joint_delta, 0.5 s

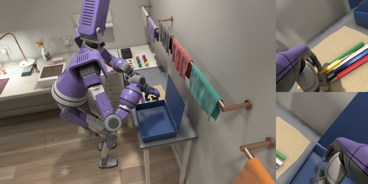R joints 43 42 -21 135 31 -95 38, 424 -188 838, -9 -1 -100, 99 9 -9, 11, tips 17 28 107, 17 65 108, 7 44 74, -10 41 65. L joints 48 32 -57 132 1 -96 63, 381 64 762, -3 0 -100, -100 -1 3, 2, tips 18 -34 106, 19 -57 107, 7 -45 63, -10 -43 55. Torso joints 379. Base. Camera 232 -1137 1757, 8 75 -65, 99 -16 -6

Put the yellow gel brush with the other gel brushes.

R499500500499500502500499t500500500i500500500m500500500r500500500 L529409454420449494509498t500496498i500503498m500500500r500500500 B500500500
